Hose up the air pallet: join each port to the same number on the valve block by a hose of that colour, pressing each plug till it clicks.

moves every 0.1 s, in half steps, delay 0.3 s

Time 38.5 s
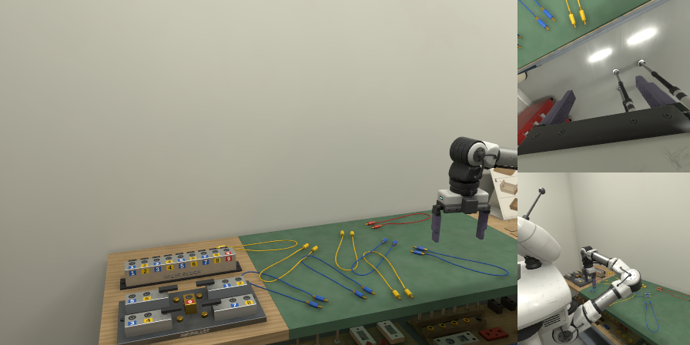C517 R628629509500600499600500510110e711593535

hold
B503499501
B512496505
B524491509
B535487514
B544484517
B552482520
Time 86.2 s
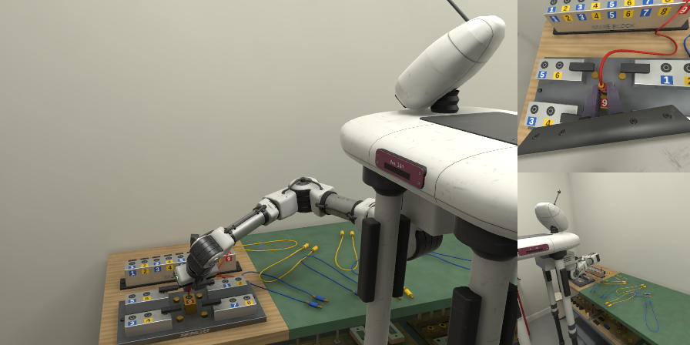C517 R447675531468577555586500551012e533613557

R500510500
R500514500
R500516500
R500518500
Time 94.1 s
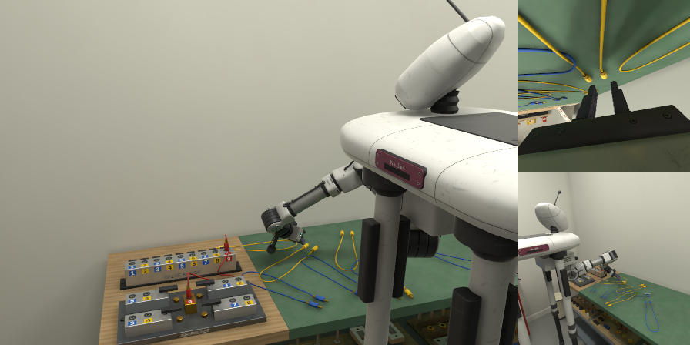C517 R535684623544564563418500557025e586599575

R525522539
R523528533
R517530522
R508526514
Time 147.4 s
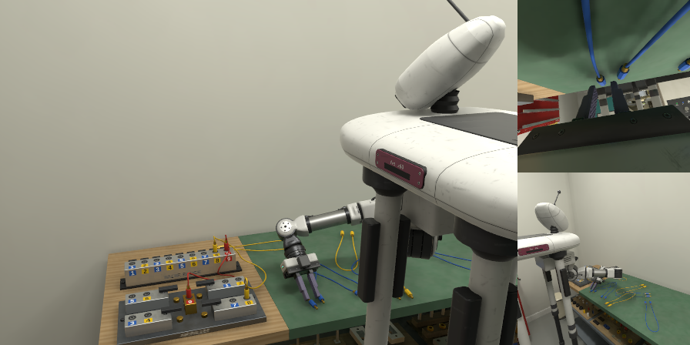C517 R539690537530564429592499538025e608630573

R500504500
hold
hold
R500498500500500500474
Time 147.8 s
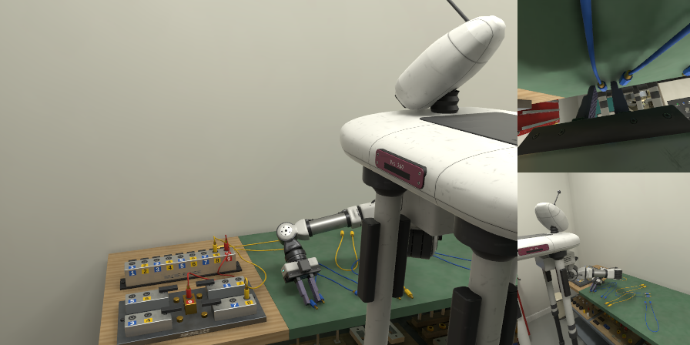C517 R539692536530564429592499538025e608631573

hold
hold
hold
hold
hold
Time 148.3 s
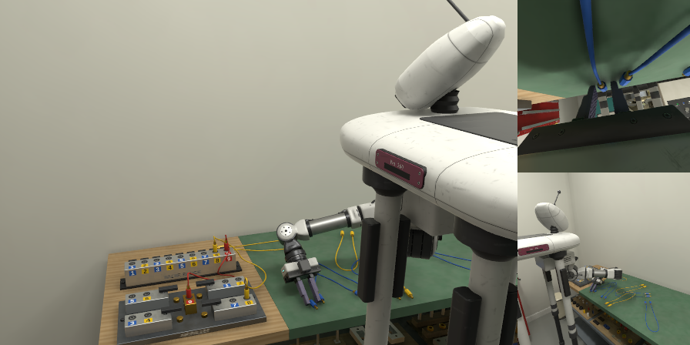C517 R539692537530564429592499538025e608631573

hold
hold
hold
hold
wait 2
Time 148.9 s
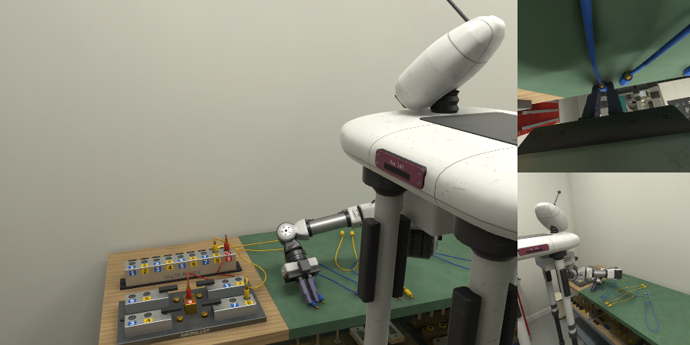C517 R539692537530564429592499538012e608631573

R498484500e498482504
R496466500502500502500e502476504
R492446500508502504500e508464504
R490432498516504506500
R488432498524506509500
R484440498528508511500
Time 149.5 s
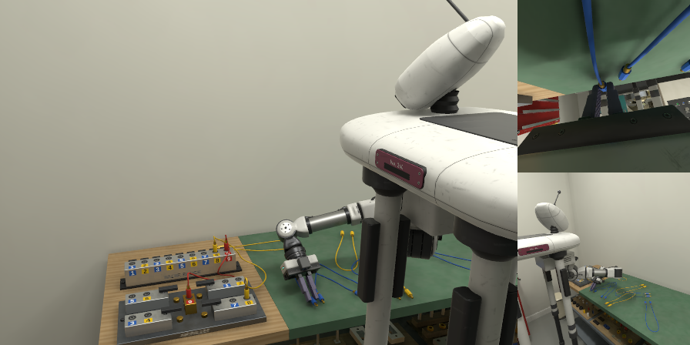C517 R538687537529565430592500538012e609626573

R478446499532508513500
R472450499532508511500
R466454497532508511500e490440500
R460460497534508511500e482438500
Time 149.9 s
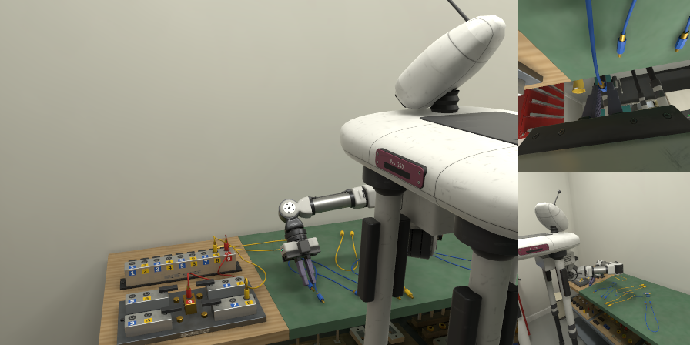C517 R535673536521580443594499534012e612614574

R456466497534508511500e468440499
R450472495534510509500
R446480495534510509500
R446486495534508509500
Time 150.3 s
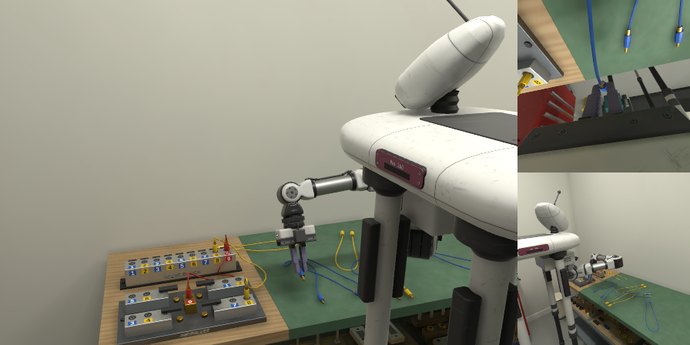C517 R529665536512592462596499528012e610604574

R444490498534508509500
R444494496534508509500
R444498496534508507500
R444498496536508507500e414484492
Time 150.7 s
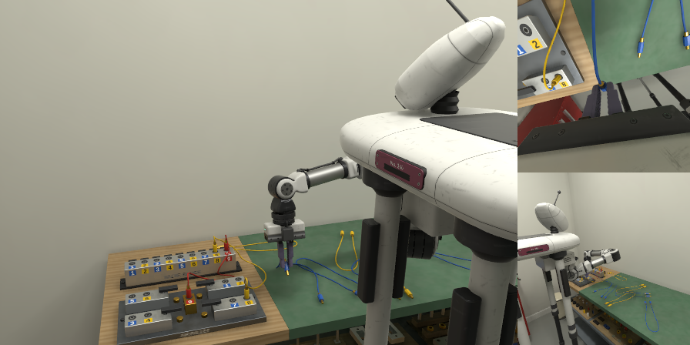C517 R517661535504599487598499521012e599592573

R444500494536508505500e406504493
R444502494534508505500e404514489
R444502494536510505500e401502479
R444502492536510505500
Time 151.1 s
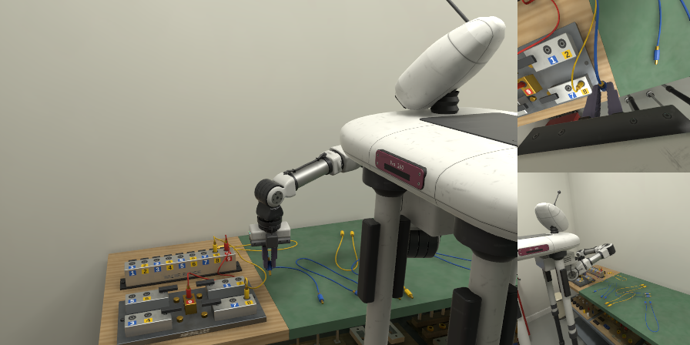C517 R505660534499599513599499515012e582585572

R444502488536508503500
R446506485536508503500
R451514477534508503500
R457522471530506501500e404506441
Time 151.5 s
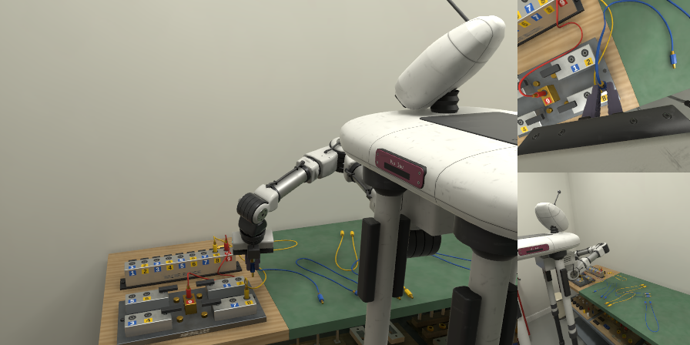C517 R493660533497592539600499508012e561585567

R469534473520504499500
R481540478512502500500
R492534490
R498524498
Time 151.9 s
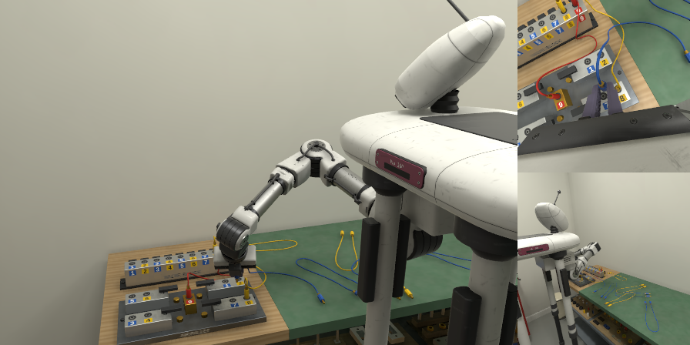C517 R482663528499579561600499502012e539585555

R500512500
hold
hold
R502500500
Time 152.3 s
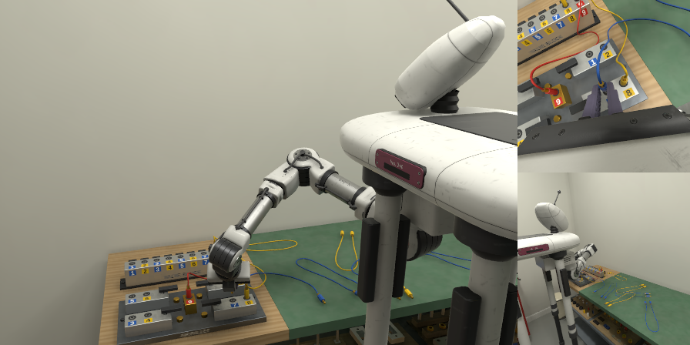C517 R479671526500576566600499501012e531590552

R502504500
R500506500
R500508500498500500500
R502510502
